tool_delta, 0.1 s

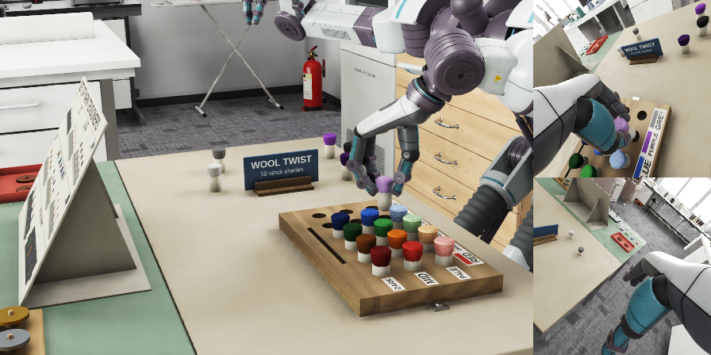R 20 209 2046, 0 100 0, -83 0 -55, 119, tips 21 -14 152, 30 130 154, 6 130 155. L 190 426 1295, 0 100 1, 89 1 -46, 17, tips 21 -39 153, 34 -75 154, 9 -77 154. Base. Camera 1366, -1 30 95, 100 4 0

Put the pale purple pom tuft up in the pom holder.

R500500500t500500500i500500500m500500500 L500500507500500500485t500491497i499504500m500504498
